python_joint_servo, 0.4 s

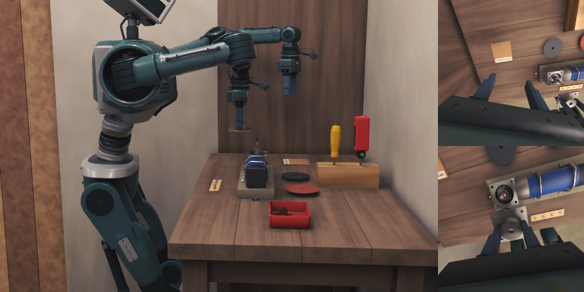R joints 103 5 -99 97 -77 80 -85, 375 60 185, 0 1 -100, -11 -99 -1, 41. L joints 112 33 -109 65 110 -92 2, 573 246 278, 0 -1 -100, -47 -88 0, 62. Torso joints 433. Base. Camera 261 -1748 448, 2 98 -18, 100 -2 0
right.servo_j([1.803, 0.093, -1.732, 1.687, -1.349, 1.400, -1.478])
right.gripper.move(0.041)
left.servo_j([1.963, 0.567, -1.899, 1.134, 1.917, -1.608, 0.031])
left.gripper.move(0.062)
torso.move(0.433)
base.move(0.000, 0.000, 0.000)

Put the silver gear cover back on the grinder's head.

right.servo_j([1.753, 0.069, -1.751, 1.477, -1.373, 1.416, -1.666])
right.gripper.move(0.031)
left.servo_j([1.964, 0.568, -1.899, 1.136, 1.917, -1.608, 0.032])
